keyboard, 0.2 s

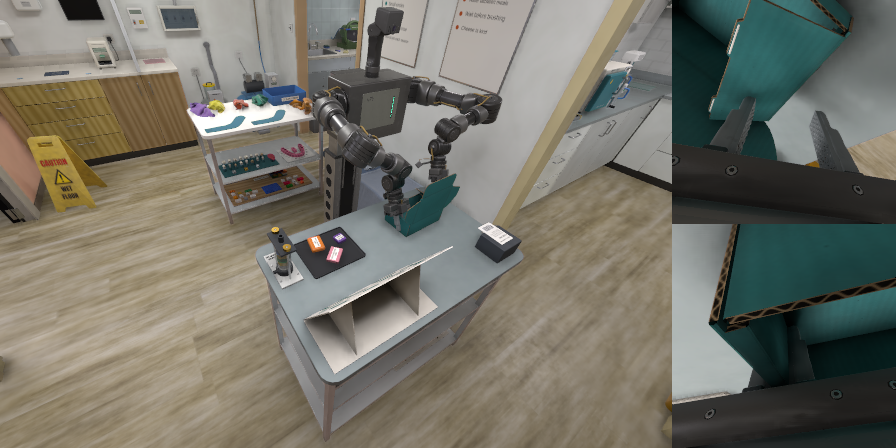R 317 817 920, 25 90 -36, 83 -1 56, 9. L 488 727 1055, 6 92 -40, 56 30 77, 57. Base. Camera 1659, 3 66 75, 100 -4 0

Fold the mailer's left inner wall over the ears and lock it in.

R> x8 L> a6 f6 s7 e5 l6
